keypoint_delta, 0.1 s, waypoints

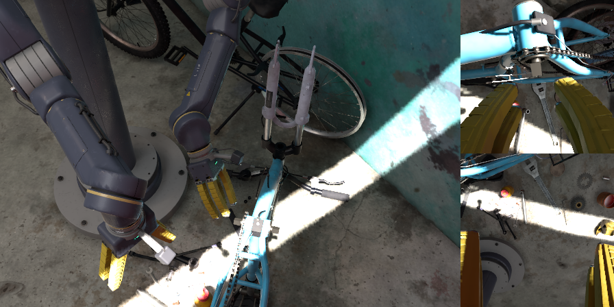R -181 859 400, 0 100 0, -70 0 -71, 110. L -13 1031 616, 36 77 -53, -28 -45 -85, 39. Camera 1597, 0 79 61, 100 0 0

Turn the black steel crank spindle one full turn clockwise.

R500500500 L500500501505507511497494488
